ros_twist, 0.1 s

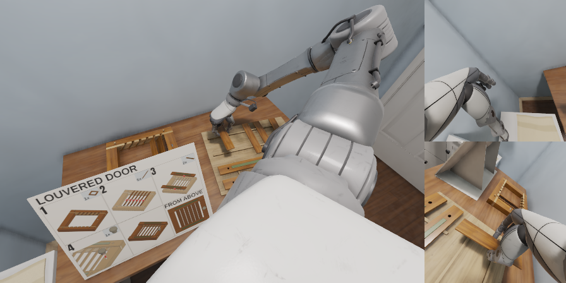R 390 -541 92, -9 -12 -99, 60 79 -14, 17, tips 15 27 134, 17 73 135, 7 48 67, -11 46 60. L 584 304 578, 0 0 -100, -100 0 0, 104, tips 9 10 133, 25 -112 135, 6 -113 135, -11 -113 131. Base. Head -54 50. Camera 100 -63 693, 38 -52 -77, -81 -59 0

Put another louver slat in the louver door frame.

right_twist: {linear: {x: 0.149, y: 0.166, z: -0.001}, angular: {x: -0.39, y: 0.26, z: 0.04}}
right_gripper: {position: 0.002}
right_thumb: {thumb_x: 0.000, thumb_y: 0.000, thumb_z: 0.000}
right_index: {index_x: 0.000, index_y: 0.000, index_z: 0.000}
right_middle: {middle_x: 0.000, middle_y: 0.000, middle_z: 0.000}
right_ring: {ring_x: 0.000, ring_y: 0.000, ring_z: 0.000}
left_twist: {linear: {x: -0.004, y: -0.006, z: 0.003}, angular: {x: 0.00, y: 0.00, z: 0.00}}
left_gripper: {position: 0.104}
left_thumb: {thumb_x: 0.000, thumb_y: 0.000, thumb_z: 0.000}
left_index: {index_x: 0.000, index_y: 0.000, index_z: 0.000}
left_middle: {middle_x: 0.000, middle_y: 0.000, middle_z: 0.000}
left_ring: {ring_x: 0.000, ring_y: 0.000, ring_z: 0.000}
cmd_vel: {linear: {x: 0.000, y: 0.000}, angular: {z: 0.00}}
head: {pan: 0.00, tilt: 0.00}
